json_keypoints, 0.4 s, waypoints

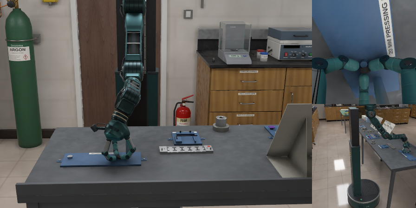R 601 -45 8, 0 0 -100, -72 69 0, 21, tips 0 -19 135, 16 9 136, -17 10 135. Base. Camera 1927 93 640, -96 1 -30, 0 100 0
{"arm": {"points": [601.0, -45.1, 127.7, 615.9, -58.9, 7.6, 586.1, -30.4, 7.7], "thumb": [0.0, -18.9, 135.4], "index": [16.1, 9.3, 135.6], "middle": [-16.6, 9.6, 135.3]}, "base": [0.0, 0.0, 0.000]}

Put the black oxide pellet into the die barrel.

{"arm": {"points": [602.1, -42.1, 128.7, 614.9, -53.9, 8.6, 589.3, -29.4, 8.7], "thumb": [0.0, -18.7, 136.6], "index": [14.0, 8.7, 135.5], "middle": [-15.7, 9.0, 136.3]}, "base": [0.0, 0.0, 0.001]}
